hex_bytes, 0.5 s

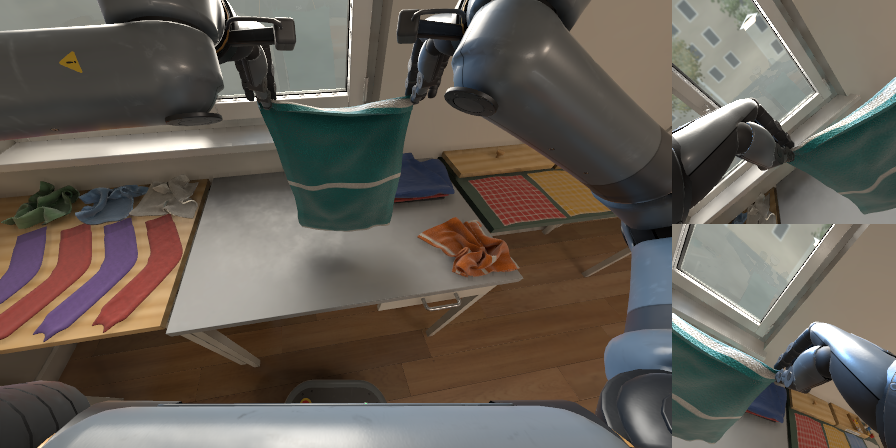R 134 146 413, -1 93 37, 0 -37 93, 0, tips 16 40 123, 24 54 126, 6 46 123, -13 48 121. L -117 149 410, 0 93 37, 0 37 -93, 0, tips 16 -36 125, 24 -50 125, 6 -52 125, -13 -48 121. Base. Head 0 50. Camera 1372, 0 77 64, 100 0 0

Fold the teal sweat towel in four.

80E7FB805800800800FFF800800800800800800800800800800800800800800800800800800FFF800800800800800800800800800800800800800800B76800800
